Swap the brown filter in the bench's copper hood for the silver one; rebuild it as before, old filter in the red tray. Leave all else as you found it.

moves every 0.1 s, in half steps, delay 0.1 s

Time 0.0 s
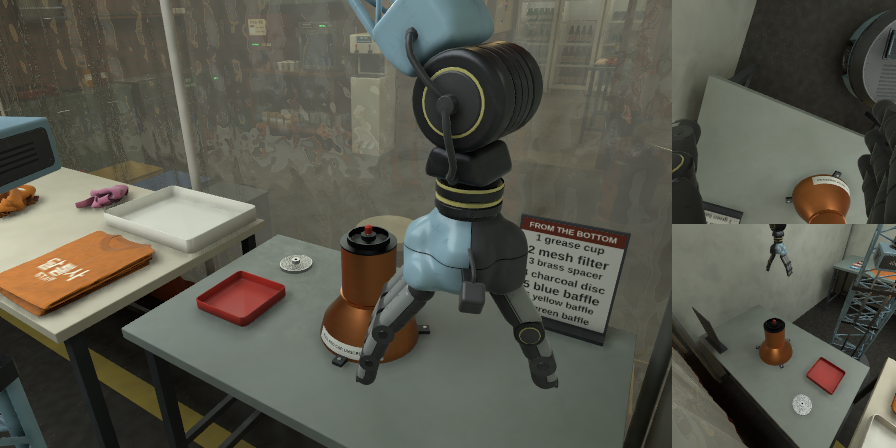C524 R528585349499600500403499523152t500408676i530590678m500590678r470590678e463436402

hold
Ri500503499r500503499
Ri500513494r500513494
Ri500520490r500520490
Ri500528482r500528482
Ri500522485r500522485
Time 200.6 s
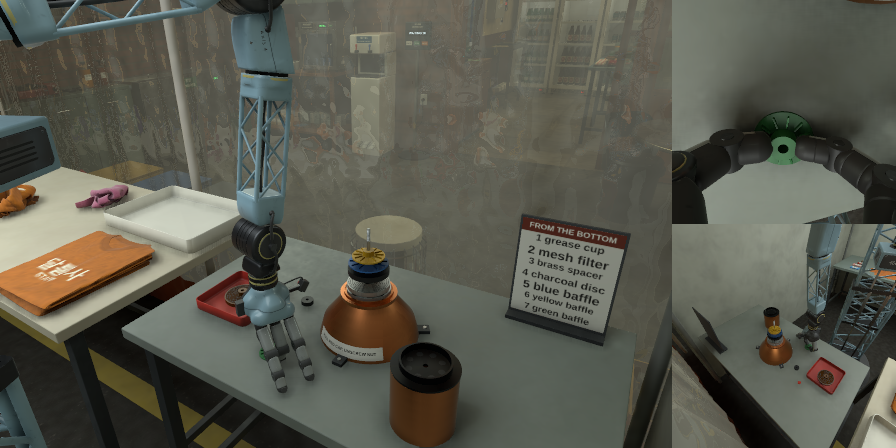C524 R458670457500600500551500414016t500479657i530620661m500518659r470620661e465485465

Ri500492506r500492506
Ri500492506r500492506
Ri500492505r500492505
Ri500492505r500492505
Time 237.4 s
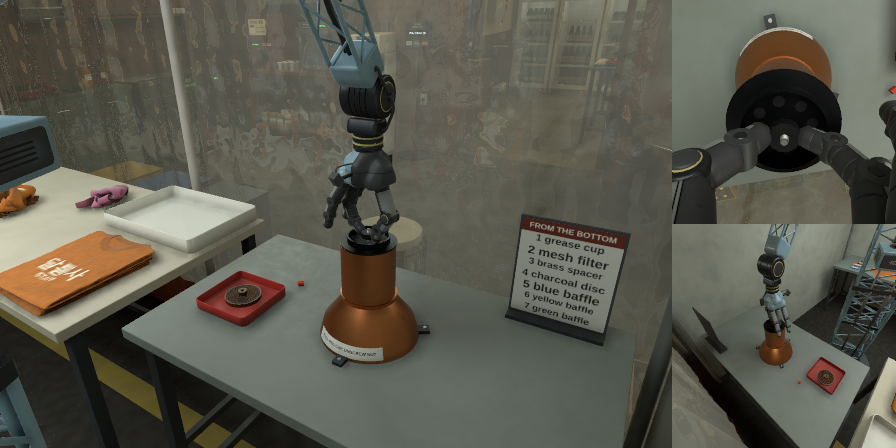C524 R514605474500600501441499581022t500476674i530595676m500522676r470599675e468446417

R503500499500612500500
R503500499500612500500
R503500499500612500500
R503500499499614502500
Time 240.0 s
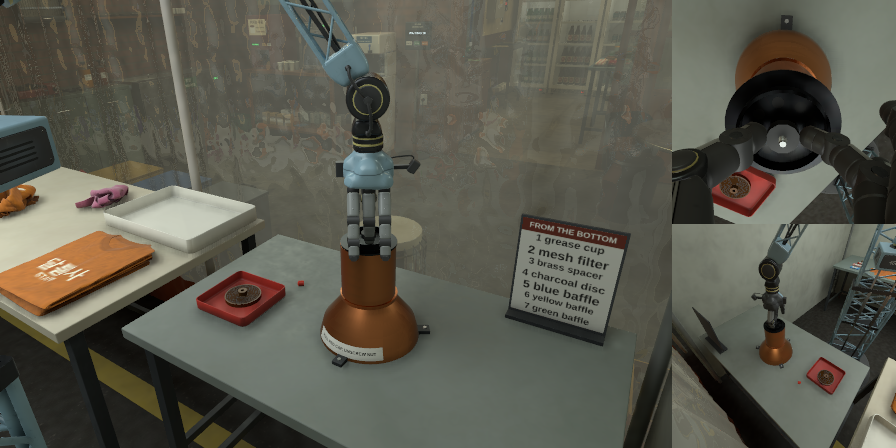C524 R514606474500600500494500400029t500472675i530596676m500525677r470599675e444444472

hold
R500500500
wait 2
R500500500500456500500
R500498500500412500500
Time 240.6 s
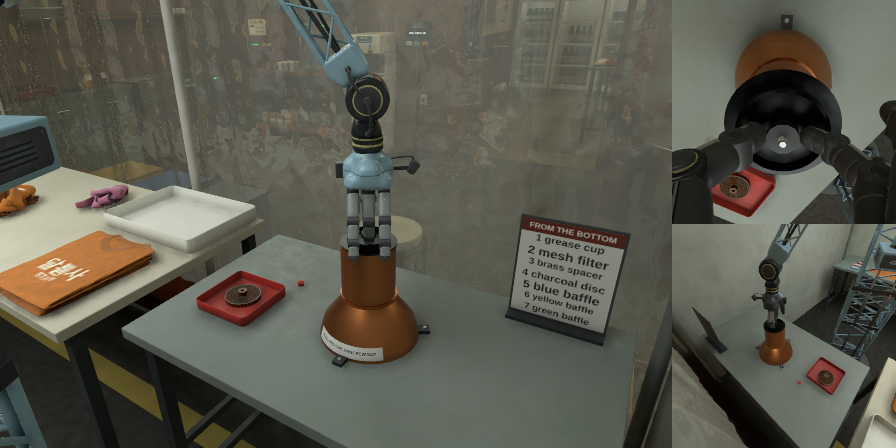C524 R514606474500600500495500400030t500472675i530596676m500525677r470599675e444444472

R501496498500388500500t500501500
R499496497500384500500
R498496499500382500500e531484437
R500496500500382500500
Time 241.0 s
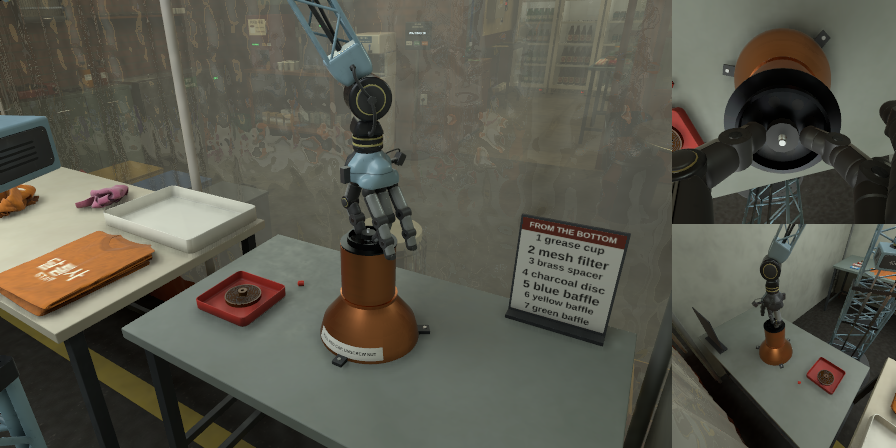C524 R514606474500600500567499425030t500472675i530596676m500525677r470599675e448441463

R500498500500384500500
R500498500500384500500
R500498500500384500500t500502499
R500496500500384500500t500499500i500511494m500501500r500509494
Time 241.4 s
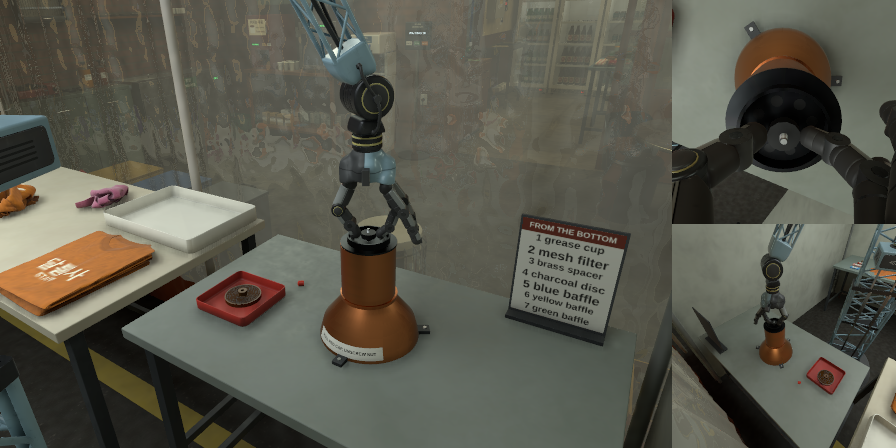C524 R514605474501600500600499498030t500472675i530596676m500525677r470599675e454439451

R500496500500384500500i500513493r500511493
R500496500500384500500m500501500r500510494
R498498499500384500500i500509494r500509495
R498500499500384500500t500498501i500511492m500502501r500510493
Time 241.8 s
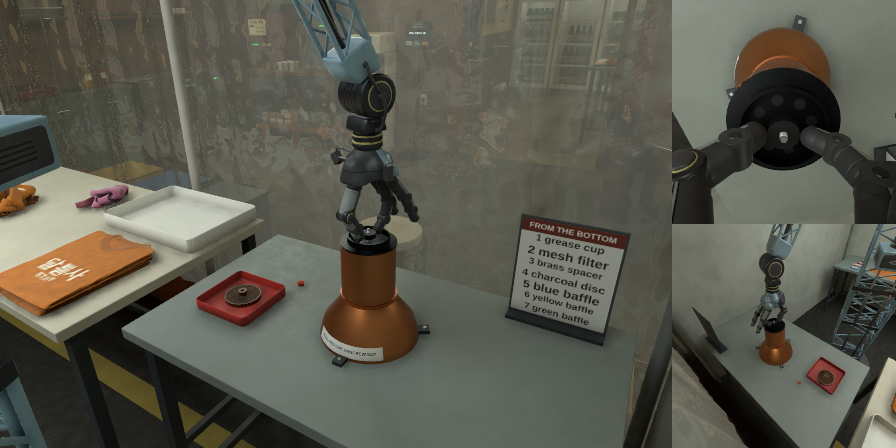C524 R514605474501600500570500571031t500472675i530608670m500526677r470610668e458439441

R498500499500384500500i500513491r500510492e527514437
R500500500500384500500
R500500500500386500500i500506495r500506495
R500502500500388500500i500504497r500504496
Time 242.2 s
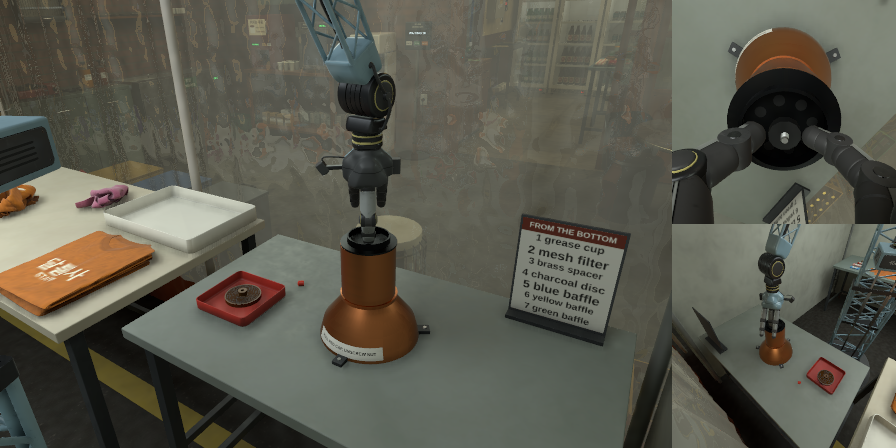C524 R514604474500600500496500600034t500470676i530621660m500528678r470620661e463441428

R499502502500390500500i500503497r500503497
R498502499500392500500r500502498
R498502499500394500500t500504500m500496500
R498502499500394500500t500504499m500493498r500500501e521528447
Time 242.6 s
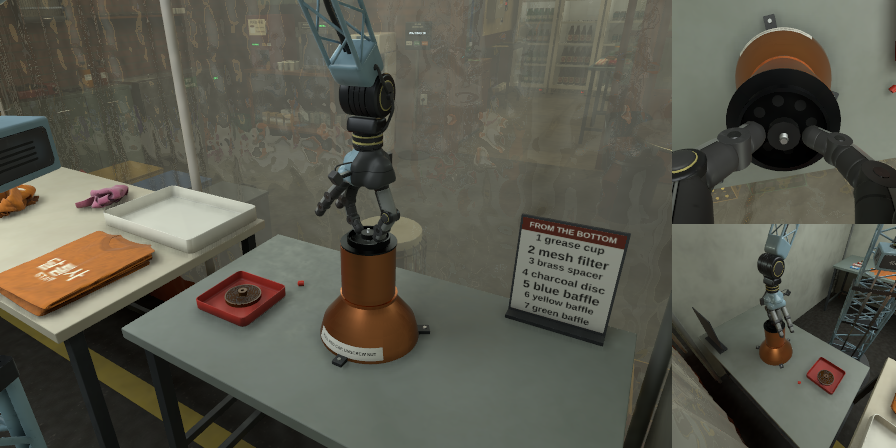C524 R513605474500600500428500569034t500470676i530624658m500528678r470624657e468445418

R500502500500414500500t500501500i500501499m500499500r500501500
R500502500500452500500t500501500m500499500
R499500502500504500500t500512497i500496503m500483495r500497503
R498500503500556500500t500522492i500493506m500467486r500494505
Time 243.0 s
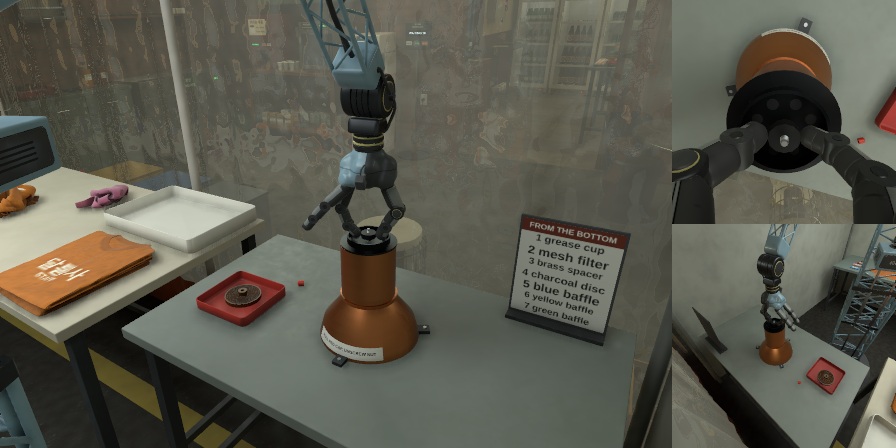C524 R514605474499600500404499527029t500472676i530624657m500525678r470624657e471449410

R499500502500590500500t500526489i500492506m500462481r500491507
R500498500500604500500t500520492i500492506m500470486r500490508e482476545
R500498500500608500500t500516495i500492506m500476491r500493505
R500498500500612500500t500511496i500492505m500483494r500496502
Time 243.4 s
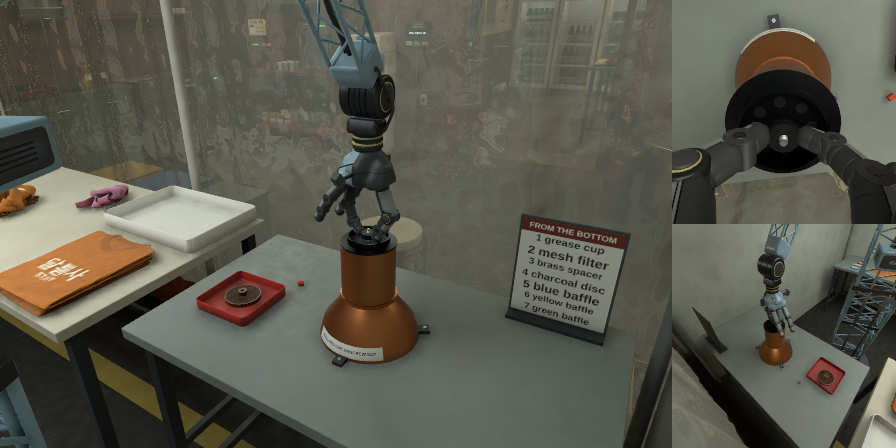C524 R513605474500600500436500577023t500475675i530615664m500522677r470611668e468446417

R500498500500614500500t500508498i500492505m500487496r500497502
R500500500500614500500t500507498i500492505m500489497r500495503
R500500500500612500500t500505499i500492504m500492498r500493504
R501500498500614500500t500504499i500493504m500493498r500496502e479488553
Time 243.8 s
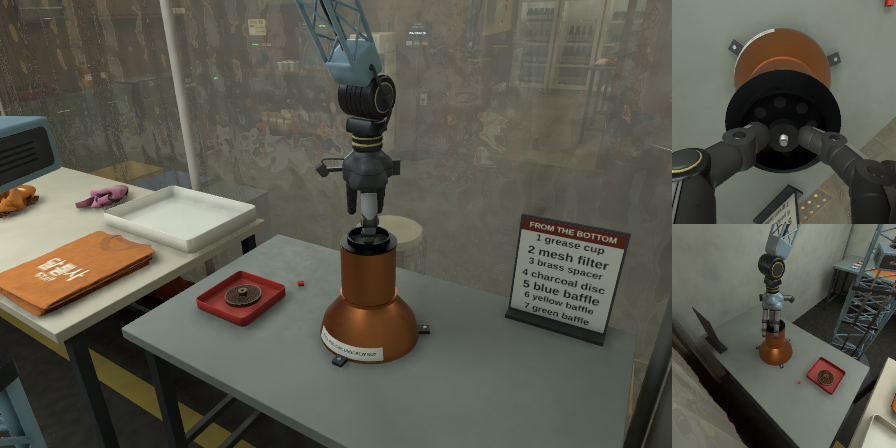C524 R513605474500600501510499599025t500474675i530606670m500523678r470607671e464442428

R501500498499616502500t500503499i500494503m500495498r500498501
R499500497499618502500i500499501m500496499
R498500499500620500500t500502500i500504498r500502498
R498500499500620500500t500504499i500506497m500493498r500503498
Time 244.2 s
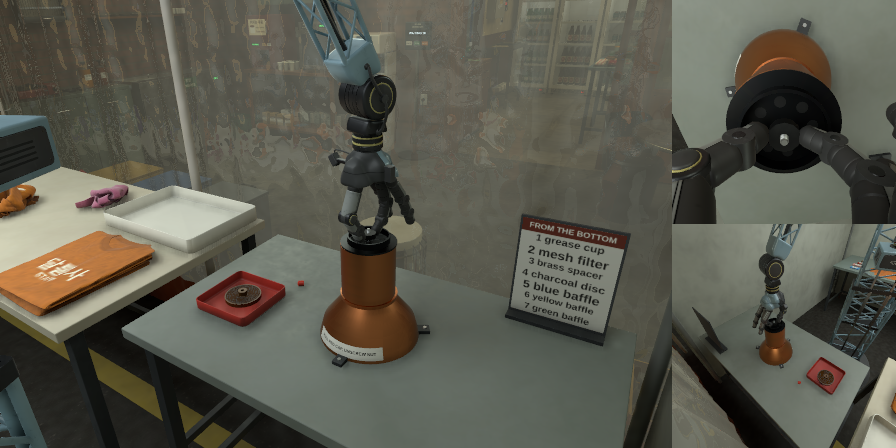C524 R513605474500600500579500561026t500474675i530601673m500524678r470603673e460440439

R501500498500620500500t500505499i500502499m500491497r500500499
R501502498499618502500t500504499i500498502m500492498r500497501
R498502499499618502500t500503499i500497502m500494498
R498500499500618500500i500499501r500500501
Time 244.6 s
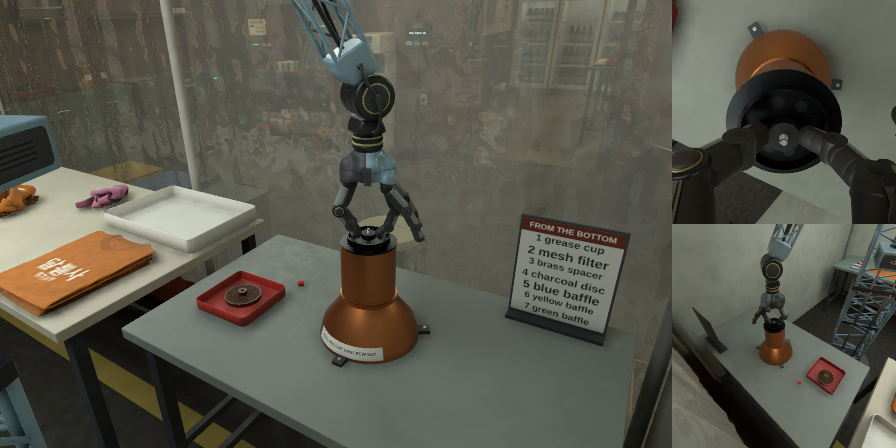C524 R514605474500600500598500482026t500474676i530603672m500523678r470602672e454439450

R497500498500620500500i500502499m500495499r500503499e473506552
R497502498500620500500i500503498m500494499
R497502498499618502500t500505499i500501499m500493498r500500499
R498502499499616502500t500504499i500499500m500494498r500499500
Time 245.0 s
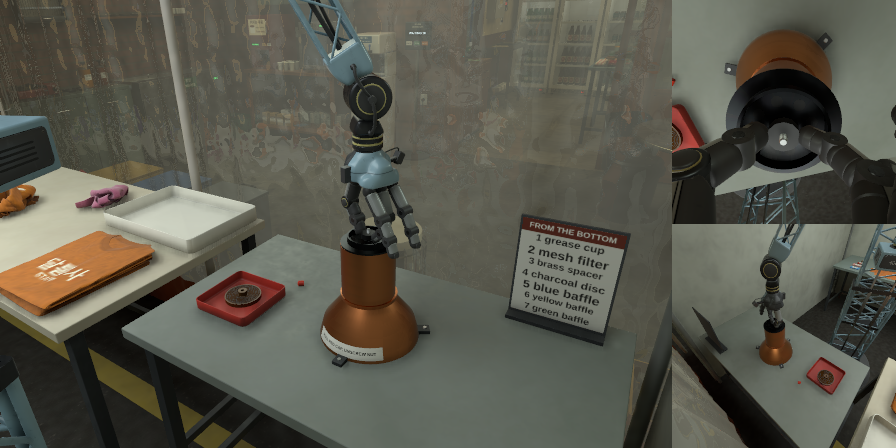C524 R514605474500600500544500410026t500474676i530604671m500523678r470604672e448441464

R498502499499614502500m500496499
R498502499500612500500t500503499i500503499m500497499r500503499
R497502498500610500500i500506497r500505497
R497502501500608500500i500506496r500506496
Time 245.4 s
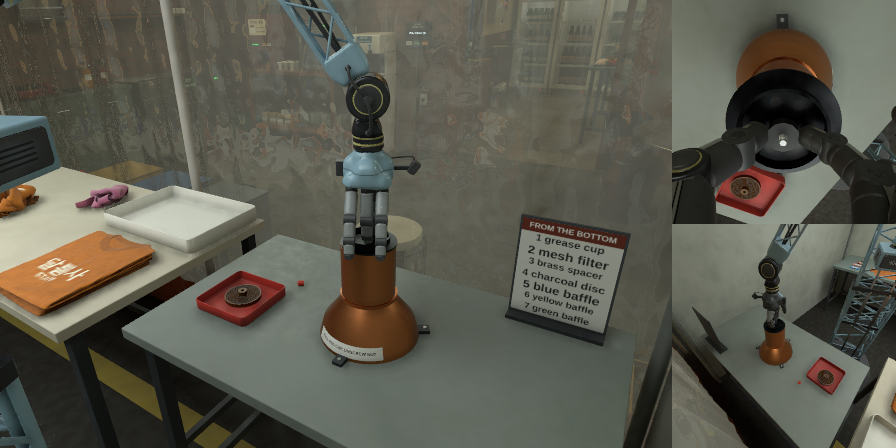C524 R514605474500600500476500403026t500473676i530605671m500523678r470605671e443444472

R497502501499606502500t500504499i500504497m500496499
R498502499499604502500i500501499r500501499
R498502499500602500500t500501500i500499501m500499500r500498501e476524539
R497502501500598500500t500499500i500498502m500501500r500497502
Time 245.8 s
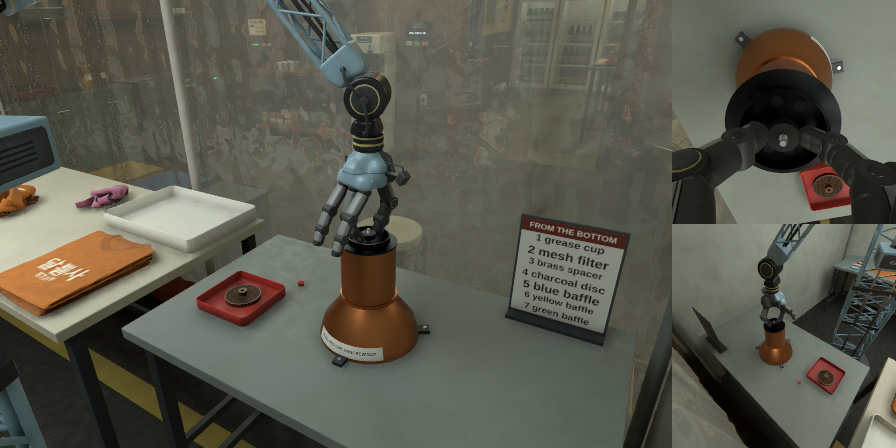C524 R514605474499600500417500445026t500473676i530610668m500523678r470609668e438449482

R498502499500570500500
R500502500500534500500t500499500m500501500
Rt500499500m500501500
R500500500t500497500m500503500
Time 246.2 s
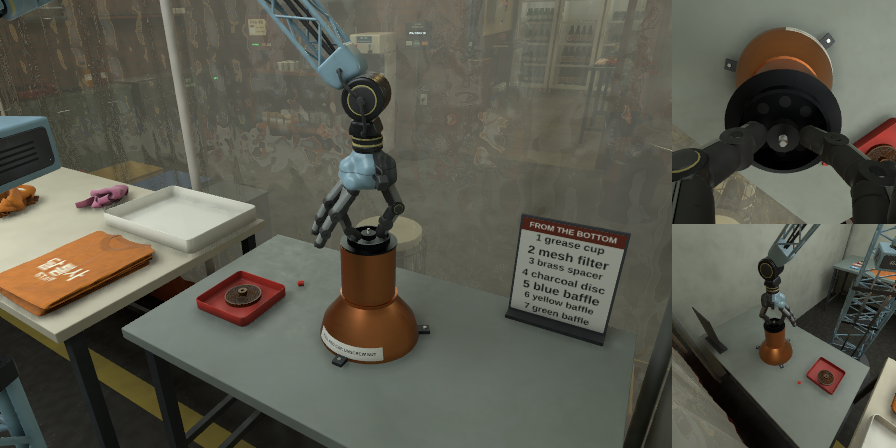C524 R514606474500600501401500483030t500472676i530608670m500525678r470607670e435453487

Rt500497500m500503500
Ri500501499r500501500
Rt500499500i500508494r500509494
R500498500i500512492m500501500r500511492
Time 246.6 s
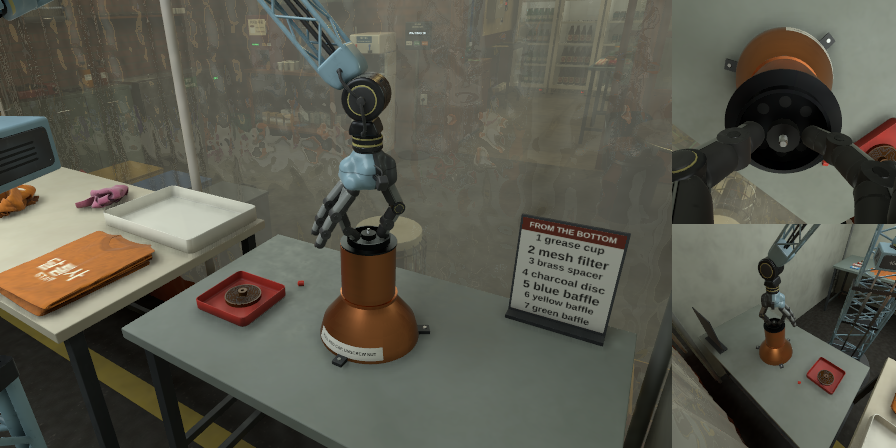C524 R514606474500600501402500482035t500469676i530608670m500527678r470608669e435453487

Rr500510493
Rr500507495
Ri500504496r500506496
Ri500504496r500505496
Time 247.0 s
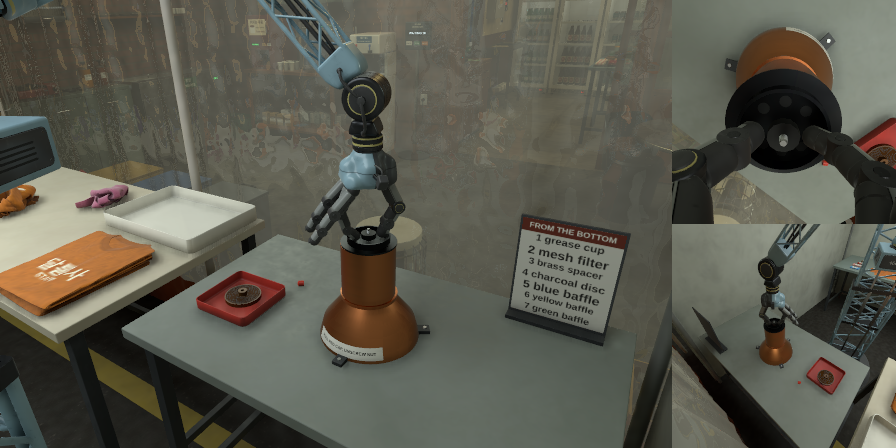C524 R514605474500600501402500482036t500469676i530620661m500528678r470621660e435453487

Ri500504496
R500500500499488502500i500504497
R500498500498454499500r500503497
R500498500498420499500r500505496
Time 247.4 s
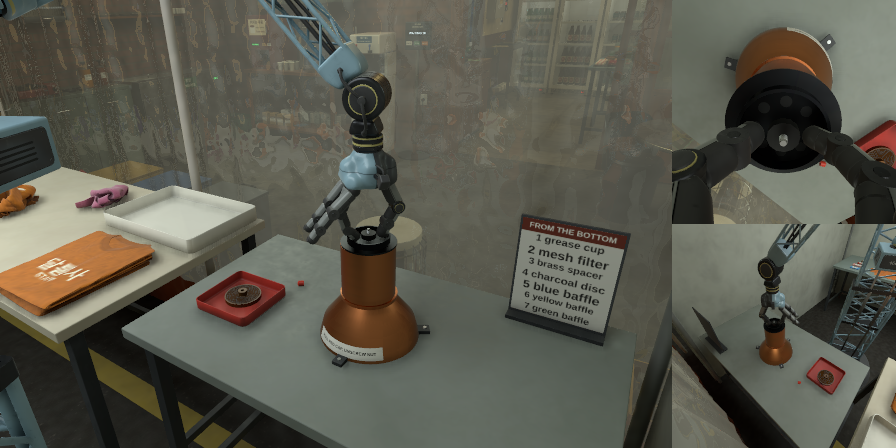C524 R514605474499600500403499477036t500469676i530625657m500528678r470621660e435453487

R500496500500402500500
R500496500500398500500r500503497
R500498500500396500500
R500496500500392500500
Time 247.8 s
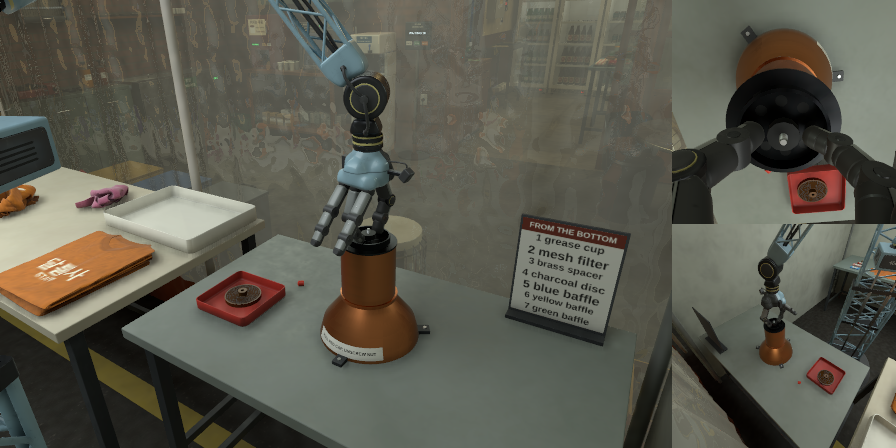C524 R514605474500600500439500421036t500469676i530625657m500528678r470625657e438448480

R500498500500390500500
R500498500500388500500
R498500499500388500500e531478442
R498498499500386500500
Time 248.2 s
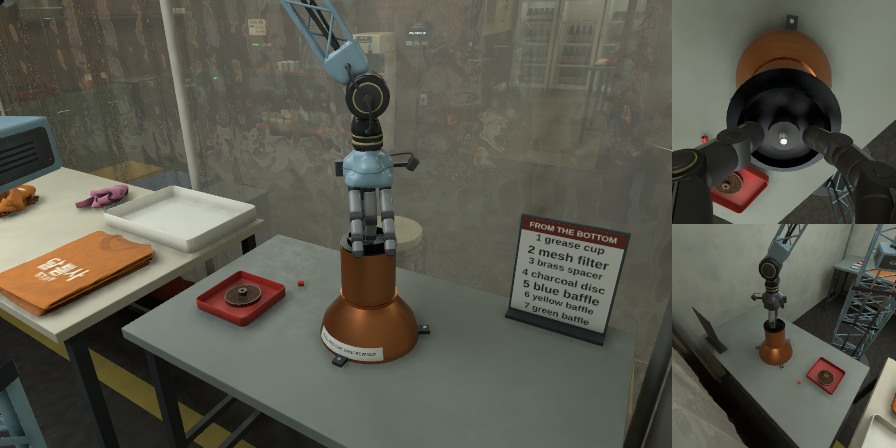C524 R514605474500600500512500401036t500469676i530625657m500528678r470625657e443443471

R500498500500386500500
R500498500500386500500
R500500500500386500500
R500500500500386500500
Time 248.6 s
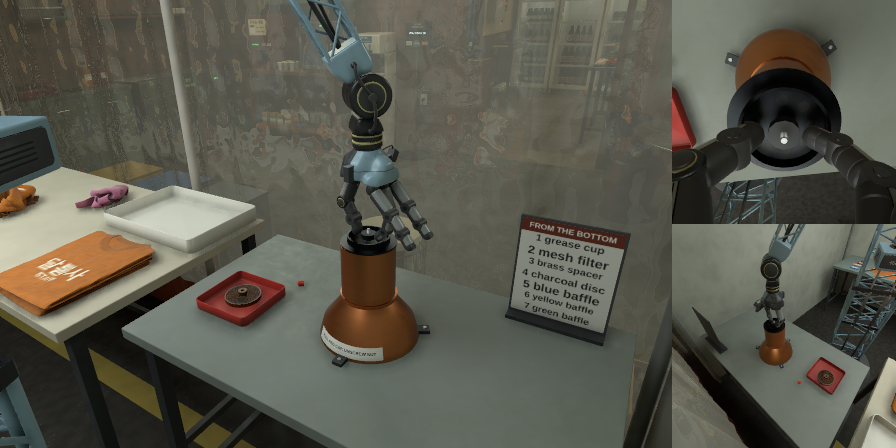C524 R514605474500600499579499439036t500469676i530625657m500528678r470625657e449440460

R500500500500386500500
R500500500500388500500
R500498500500388500500
R500498500500386500500
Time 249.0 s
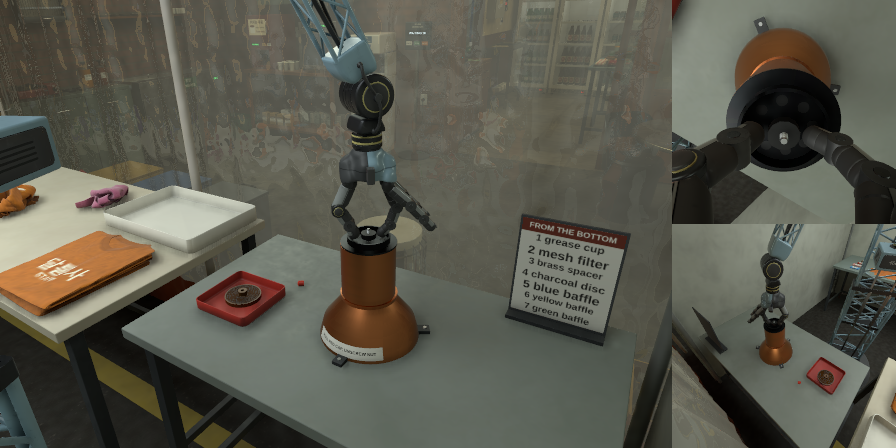C524 R514605474501600500599499514036t500469676i530625657m500528678r470625657e454439450

R500500500500386500500
R498500499500386500500
R498500499500388500500e530510436
R498500499500388500500
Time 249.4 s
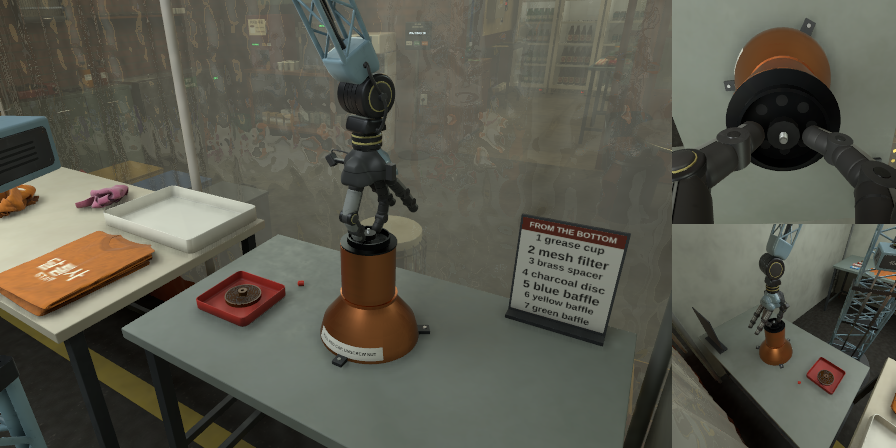C524 R514605474501600500559500581036t500469676i530625657m500528678r470625657e459439439

R501500498500386500500
R500502500500386500500
R500502500500388500500
R500502500500390500500
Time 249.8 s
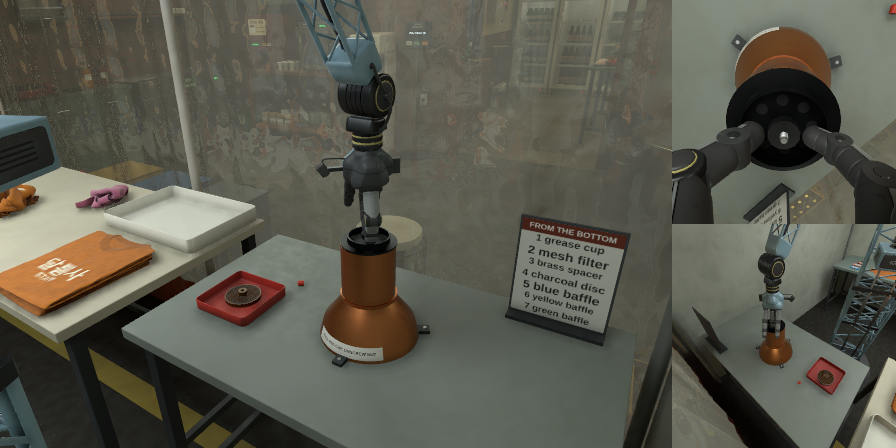C524 R513605474500600500483500599036t500469676i530625657m500528678r470625657e464442427

R500500500500392500500t500504500m500497500
R498502499500392500500t500504499m500495499r500499501
R500502500500412500500t500501500m500499500r500500501
R500502500500450500500t500503500m500498500
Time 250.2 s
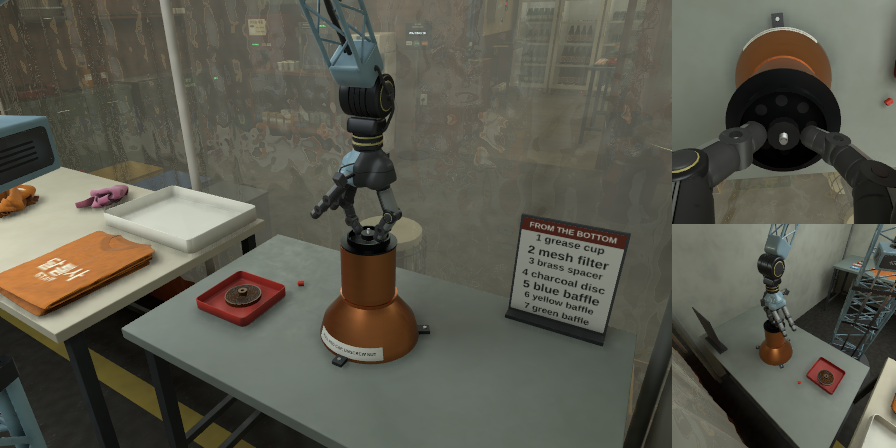C524 R514605474500600500416500555030t500472676i530625657m500526678r470625657e469447414

R500502500500504500500t500510497i500498502m500485495r500497503
R500500500500558500500t500522492i500495504m500469487r500494505
R500498500500594500500t500527488i500491508m500460480r500492507e484480542
R500498500500608500500t500522491i500492507m500466484r500491507
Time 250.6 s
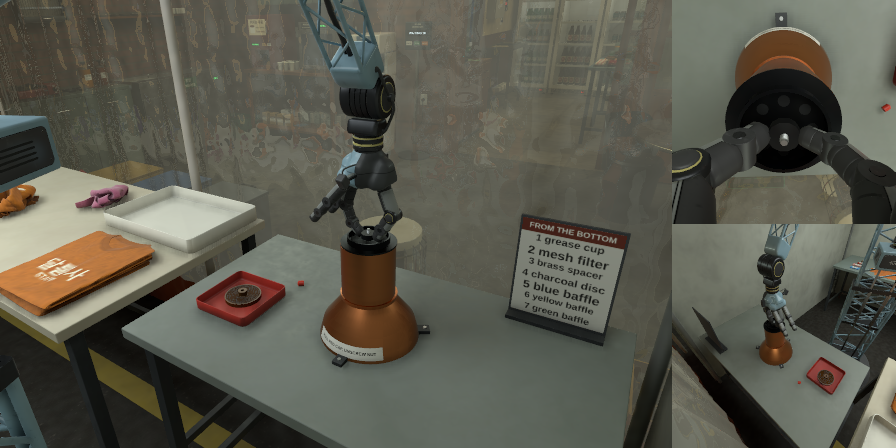C524 R514606474500600500428500569024t500475675i530621660m500523677r470620661e469447416

R500498500500610500500t500518493i500492506m500472488r500492506
R500498500500612500500t500515495i500492506m500477491r500492506
R500498500500612500500t500512496i500494505m500480493r500492505
R500498500500616500500t500511497m500482494r500493504
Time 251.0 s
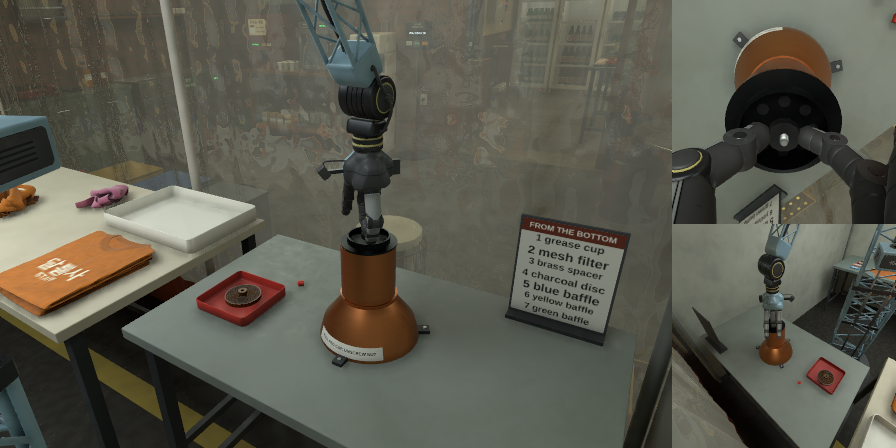C524 R514606474500600501496499600024t500475675i530609670m500523677r470611668e465443426

R500498500499618502500t500510497m500483495r500496502
R500500500499618502500i500497501m500485495r500495503
R500500500500618500500t500509497i500495503m500486495r500493504e478494552
R498500499500618500500t500507498i500494503m500489497r500494503
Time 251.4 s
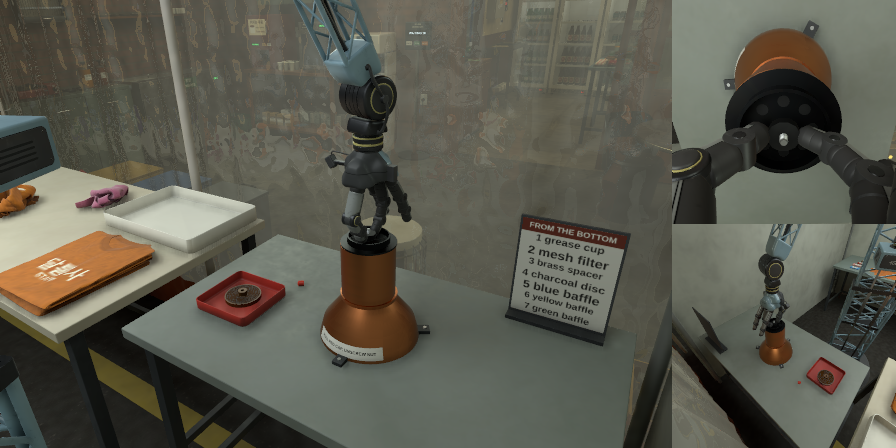C524 R514606474500600500570500571025t500475675i530606671m500523677r470604672e460440438

R498500499500620500500t500506498i500494503m500491497
R500500500500620500500t500505499m500492498r500497501
R500500500500620500500i500495502r500497501
R500500500500618500500t500504499i500496502m500493498r500497501
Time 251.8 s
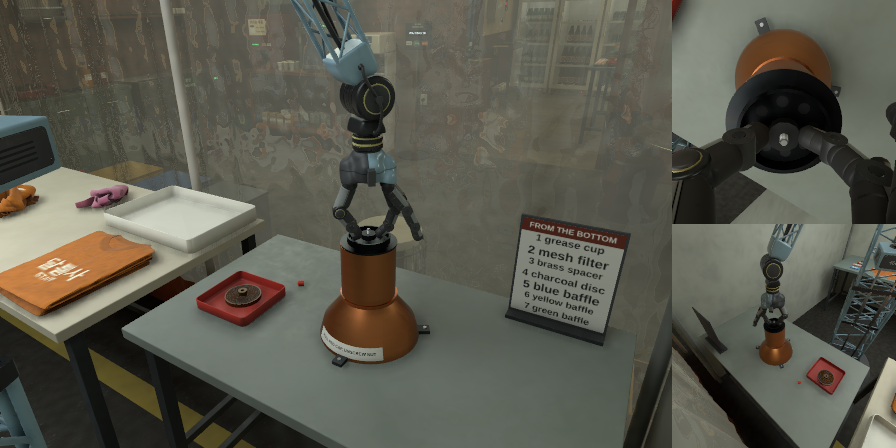C524 R514605474500600500600500495026t500474676i530600674m500523678r470598675e455439449

R500500500499618502500i500497501m500494498r500499500
R498500499499618502500t500504499i500501499m500495499r500502499
R498502499500618500500t500503499i500505498m500496499r500506497
R498502499500616500500i500507496r500508496
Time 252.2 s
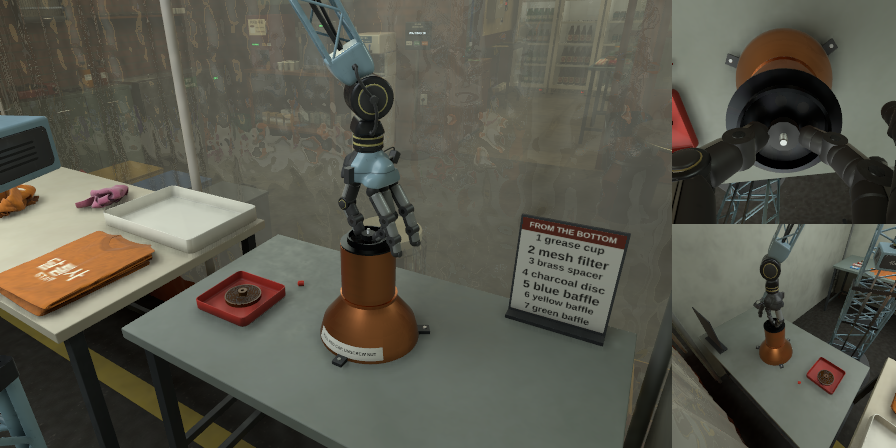C524 R514605474500600500564500423026t500474676i530597675m500523678r470597675e450441460

R500500500500614500500i500507496m500497499r500508496e473516552
R500502500500612500500i500506496m500496499r500507496
R500502500500610500500t500504499r500504498
R498502499500608500500t500505499i500501500m500494498r500501500
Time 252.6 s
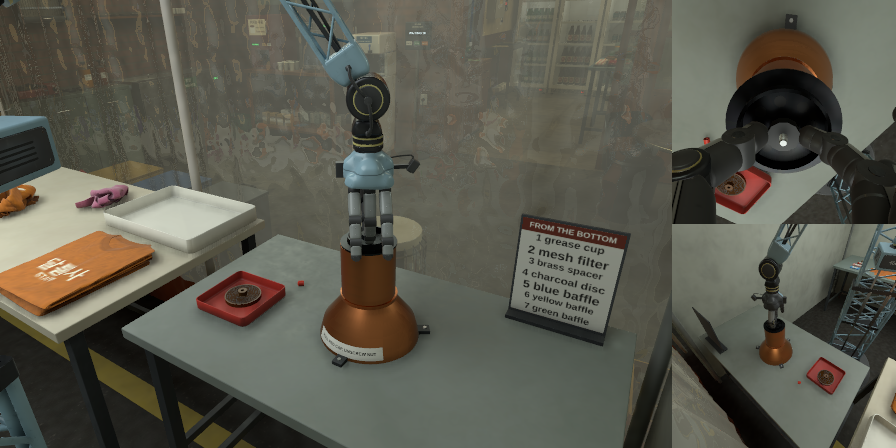C524 R514606474500600500490500401027t500474676i530605670m500524678r470606670e444444470

R500502500499608502500i500496503m500492498r500496503
R500500500499608502500i500493504r500494503
R500502500500606500500t500505498i500493504m500493498r500496502
R498502499498604499500t500503499i500497501m500495499r500499500
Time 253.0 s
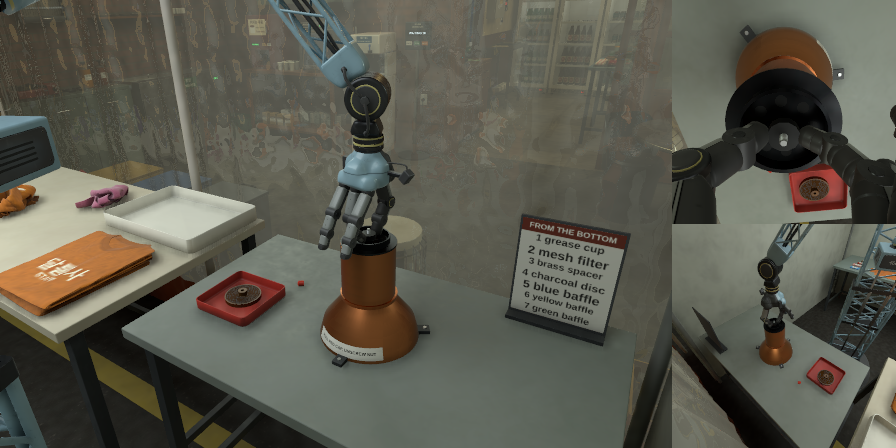C524 R514605474499600500424500435026t500474676i530602673m500523678r470602673e439449481

R498502499498602499500t500501500i500503499m500498500r500503499
R498502499499598502500t500499500i500505498m500501500e456554569
R500502500500572500500i500504498r500502499e460558565
R500502500500534500500t500499500m500501500
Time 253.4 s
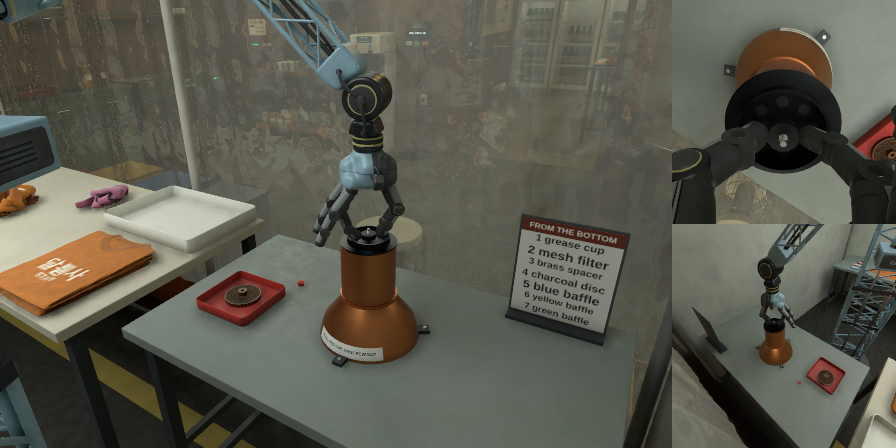C524 R514605474499600500400499499028t500473676i530604672m500524678r470605672e433456491

Rt500499500m500501500
Rt500497500m500503500
Rt500497500
hold
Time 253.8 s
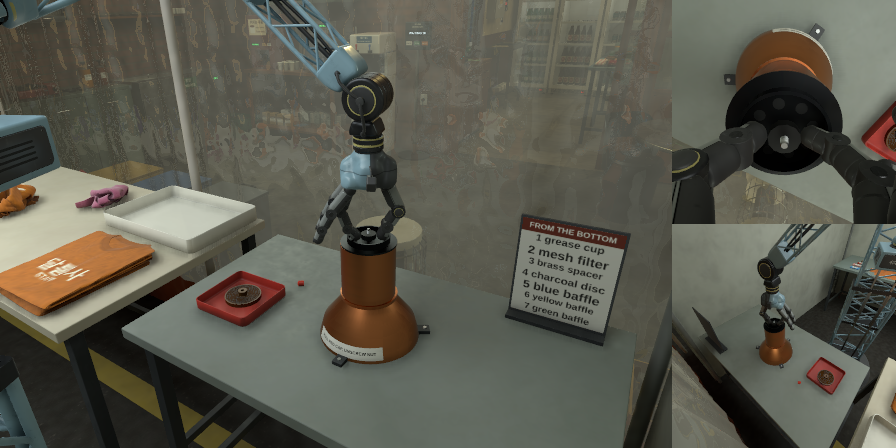C524 R514606474500600500400500506032t500471676i530604672m500527678r470605672e430460495

R499498502500476500500i500510494r500510494e509484485
R500498500500438500500i500511493r500511493e523464462
R501498498500412500500
R500498500500402500500i500506495r500505496
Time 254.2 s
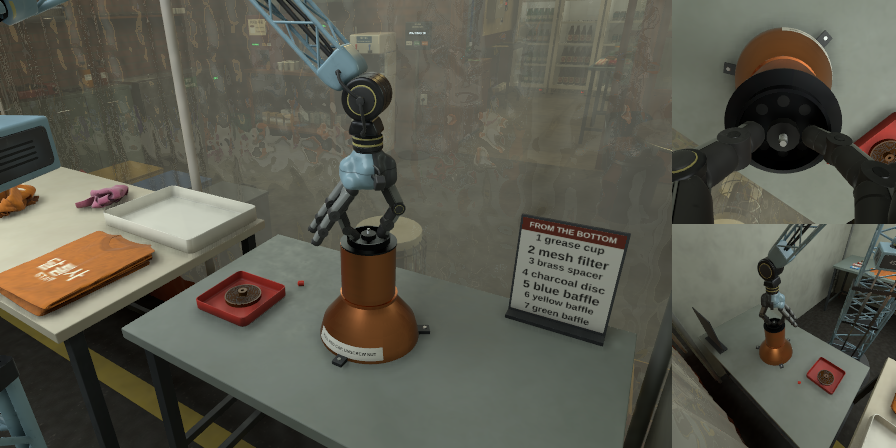C524 R514606474500600500402500480035t500469676i530613666m500528678r470615666e432457492

R499498502500402500500r500505496
R499496502500400500500i500504497
R501496498500398500500i500504497r500505496
R501496498500398500500i500504497r500504496
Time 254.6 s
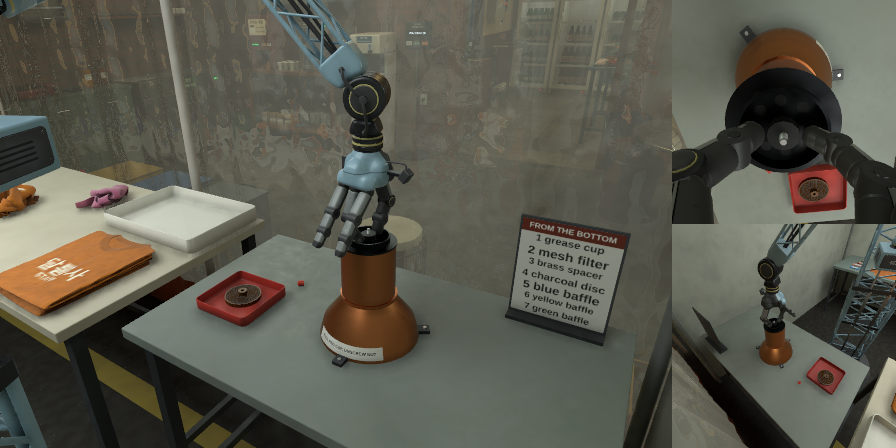C524 R514605474500600500438499422035t500469676i530619662m500528678r470618663e436451484

R500500500500396500500i500504497r500504496
R499500502500394500500i500504497r500505496
R500500500500390500500m500501500r500503497
R500498500500388500500i500501499r500503497
